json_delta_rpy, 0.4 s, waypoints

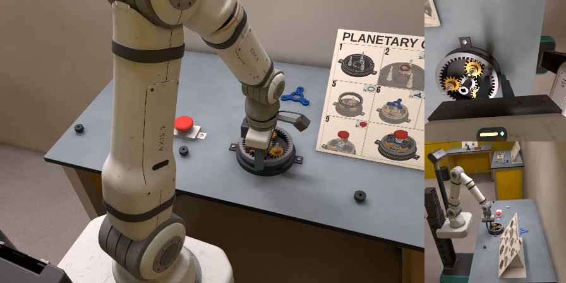R 402 -98 42, 0 0 -100, -100 -7 0, 24. Camera -187 -273 710, 64 33 -70, 39 -92 -7

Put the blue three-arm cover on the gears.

{"arm": {"position": {"x": 9.2, "y": -0.7, "z": 42.6}, "rotation": {"roll": 0.0, "pitch": -0.1, "yaw": -0.5}}}
